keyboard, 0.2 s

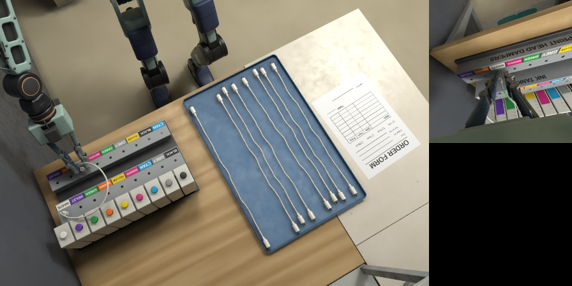R -386 1083 232, 26 81 -52, 89 1 46, 21. Base. Camera 1160, 0 96 26, 100 0 0

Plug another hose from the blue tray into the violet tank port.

> a5 r21 w10
